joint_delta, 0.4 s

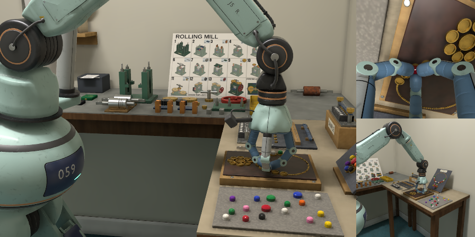R joints -10 40 91 -2 41 -81, 519 97 22, -1 0 -100, -5 100 0, 6, tips 0 -11 133, 9 5 133, -9 5 133. Torso joints 253. Camera 682 -789 367, -38 89 -25, 92 39 -1

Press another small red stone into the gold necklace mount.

R500491502500507500513t500494500i505503500m495503500
